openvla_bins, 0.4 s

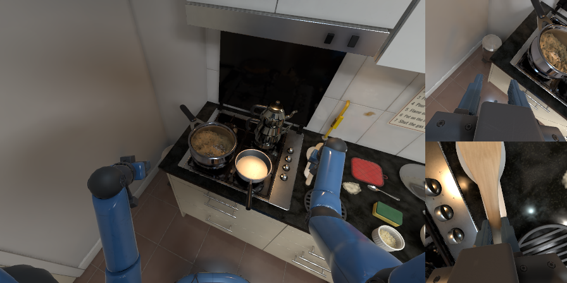R 491 128 910, 12 47 87, 82 45 -36, 19. L -257 85 664, -5 -5 100, 100 -7 4, 46. Base. Head 0 50. Camera 911, 0 -64 -77

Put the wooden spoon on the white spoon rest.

129 129 129 128 128 128 1 126 129 128 128 128 128 124 128 128 128 128 128
